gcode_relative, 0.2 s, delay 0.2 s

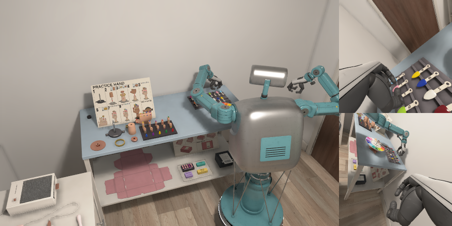R 401 -351 165, 0 0 -100, 67 74 0, 8, tips 17 31 106, 18 63 108, 6 43 74. L 683 145 70, -1 0 -100, -30 95 0, 7, tips 17 -31 106, 18 -63 108, 7 -43 74. Base. Camera -1197 705 1221, 81 -8 -58, -11 -99 -2

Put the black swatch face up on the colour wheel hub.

T1 G91 G1 X0.0 Y0.0 Z0.0 A0.0 B0.0 C0.0 S7.9
T2 G91 G1 X-0.1 Y-0.4 Z-6.1 A0.0 B0.0 C-0.2 S7.3
